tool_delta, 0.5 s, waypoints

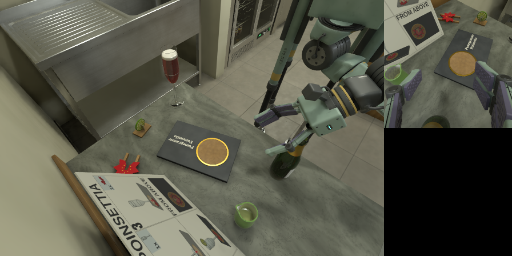R 167 399 277, -76 65 -2, -2 0 100, 81. Base. Camera 1434, -3 80 60, 100 4 0

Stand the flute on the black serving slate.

R595648562483499514503 B500500500
